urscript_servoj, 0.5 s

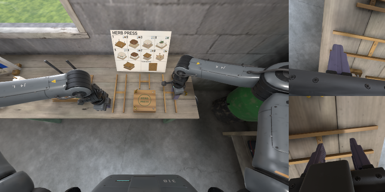R joints 96 29 -120 90 -71 9 -126, 487 -218 71, -11 -9 -99, -99 -10 12, 55. L joints 104 49 -116 125 -72 -1 74, 381 229 131, 0 0 -100, 100 0 0, 0. Torso joints 476. Base. Head 0 69. Camera 216 0 724, 37 0 -93, 0 -100 0
servoj([1.6810, 0.5056, -2.0895, 1.5755, -1.2428, 0.1490, -2.2015]) # right
rq_move(105) # right
servoj([1.8130, 0.8478, -2.0200, 2.1849, -1.2622, -0.0163, 1.2948]) # left
rq_move(255) # left
set_torso([0.476])
set_base([0.000, 0.000, 0.0000])
set_head([0.0002, 1.1968])

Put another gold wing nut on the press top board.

servoj([1.6722, 0.4208, -2.2363, 1.4574, -1.3290, -0.0493, -2.1020]) # right
servoj([1.8072, 0.8453, -2.0259, 2.1801, -1.2557, -0.0237, 1.2917]) # left
set_torso([0.481])
set_head([-0.0027, 1.1961])
